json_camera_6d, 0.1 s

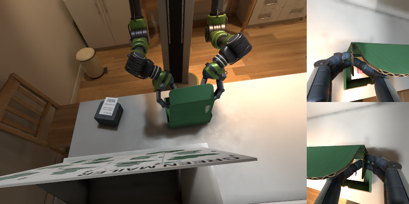R 84 2 728, 40 82 40, -91 38 15, 1, tips 0 6 139, 12 25 146, -12 22 145. L 242 -24 722, -9 90 43, -100 -7 -7, 1, tips 0 -6 139, 12 -25 146, -12 -23 145. Base. Camera 806, -12 -54 -83
{"right": {"position": [0.084, 0.002, 0.728], "rotation": [0.033, 0.427, -0.904, -0.915, 0.377, 0.145], "gripper": 0.001, "thumb": [0.000, 0.006, 0.139], "index": [0.012, 0.025, 0.146], "middle": [-0.012, 0.022, 0.145]}, "left": {"position": [0.242, -0.024, 0.722], "rotation": [0.034, 0.430, -0.902, -0.995, -0.067, -0.069], "gripper": 0.001, "thumb": [0.000, -0.006, 0.139], "index": [0.012, -0.025, 0.146], "middle": [-0.012, -0.023, 0.145]}, "base": [0.000, 0.000, 0.000]}

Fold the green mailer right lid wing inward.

{"right": {"position": [0.087, -0.009, 0.751], "rotation": [-0.005, 0.246, -0.969, -0.917, 0.386, 0.103], "gripper": 0.000, "thumb": [0.000, 0.009, 0.138], "index": [0.012, 0.013, 0.143], "middle": [-0.012, 0.016, 0.144]}, "left": {"position": [0.245, -0.035, 0.745], "rotation": [-0.004, 0.249, -0.968, -0.996, -0.085, -0.018], "gripper": 0.000, "thumb": [0.000, -0.010, 0.137], "index": [0.012, -0.013, 0.143], "middle": [-0.012, -0.018, 0.144]}, "base": [0.000, 0.000, 0.000]}
